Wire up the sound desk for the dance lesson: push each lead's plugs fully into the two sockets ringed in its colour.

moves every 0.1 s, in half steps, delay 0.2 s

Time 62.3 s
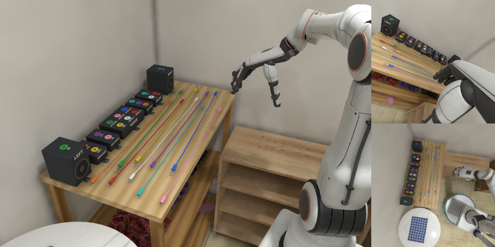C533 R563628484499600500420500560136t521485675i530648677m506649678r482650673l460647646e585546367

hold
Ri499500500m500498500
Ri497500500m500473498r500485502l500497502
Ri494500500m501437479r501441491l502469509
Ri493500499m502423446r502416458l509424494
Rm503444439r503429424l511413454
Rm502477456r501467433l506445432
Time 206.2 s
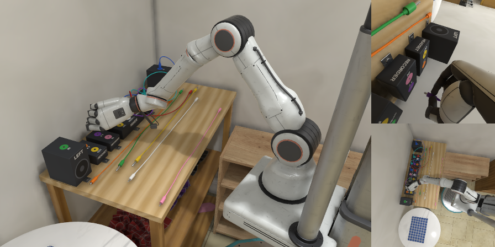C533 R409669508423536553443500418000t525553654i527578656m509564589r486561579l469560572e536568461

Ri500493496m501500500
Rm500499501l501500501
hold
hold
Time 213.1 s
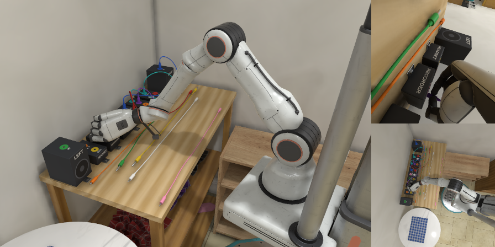C533 R410682507423536553443500418000t524553655i526578657m509564588r486562579l468559572e531574464

R504514501t503521488i504480488r500500499
R504518501t504522486i505479486
R506520501t504525484i505476484
R506524501t505526483i506475483
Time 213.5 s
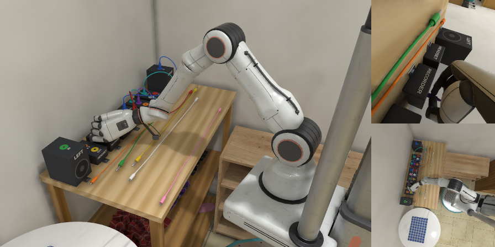C533 R410682507423535553443500418000t524553655i526578657m509564588r486562579l468559572e531575465

Rt505526484i506475483
Rr499500500
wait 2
R504516501
R504510499
R504504499
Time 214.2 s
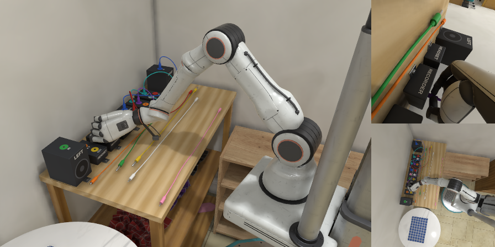C533 R410682507423535553443500418000t523553654i526579657m509564588r485561579l468559572e530575465

R502500500
R502498500
R502496500
Rt505524486i505476484
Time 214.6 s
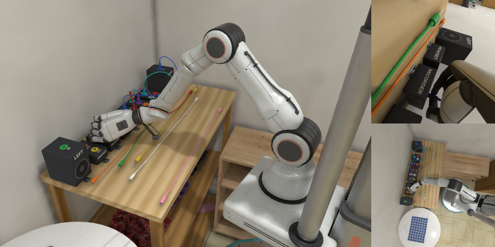C533 R410682507423536553443500418000t523553654i526579657m509564588r485561579l468559572e531575464

Rt504520489i504479487m500501499r500501499l500501499
Rt504516491i504483489
Rt502513493i502486492
Rt502511494i502488493l501500500
R504496499m500500501l501499501
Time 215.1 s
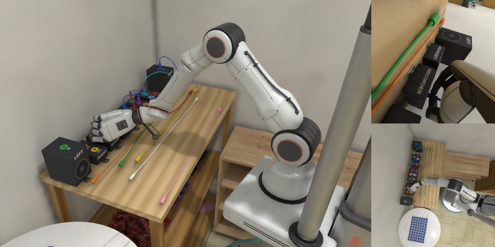C533 R410682507423536553443500418000t524553654i526578657m509565588r485562578l468560571e531575464

Rr500499501
R502494500t502513493i503487492m500499501
Rt502516491i503484490
Rt503518490i504482489
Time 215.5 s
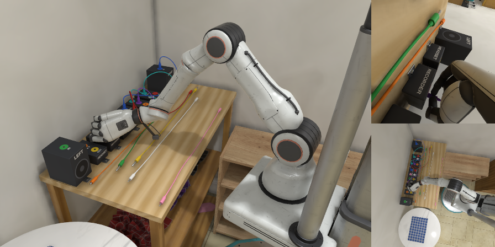C533 R410682507423536553443500418000t524553654i526578657m509565588r485562579l468560571e531574464

Rt503521488i504479487
Rt504524486i505477485
Rt504523487i505478486
R504496499t501510495i502490495
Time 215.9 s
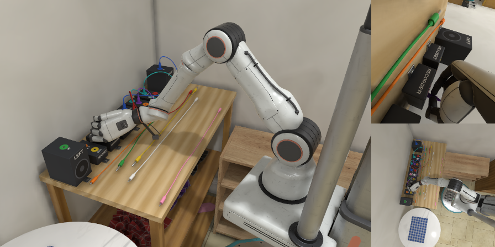C533 R410682507423536553443500418000t524553654i526578657m509564589r485561579l468559572e531574464

R504498499t500499500i500501500
hold
Rt500498500i500502500
R512488491496500499500t500497500i500503500
R522476480491502496500t500495500i499505500m500500501r500500501l500500501
R523470474479510490500i499506500m500499507r500499502l500499502
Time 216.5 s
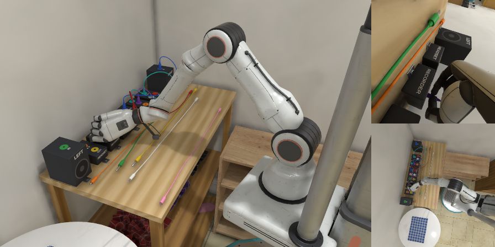C533 R410682507423536553443500418000t524551655i526579657m509564589r485561579l468559572e531574464

R512472473465518483500m500499508r500497509l501497507
R506476474456526479500m500500508r500498506l502497509
R504476474452532478500m500500505r500498509l501499506
R508478471452536480500r500499507l501501504
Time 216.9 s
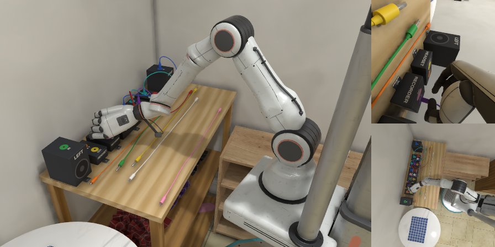C533 R414677502430549552437492423006t524547655i525586657m509563594r486560582l468558575e536567459

R507482470453538482500m500500503r500498505l501500502
R507488468453542484500m500500503r500500503l501500502
R505492468458546485500m500500503l501499502
R507496468462548486500m500500503r500500501
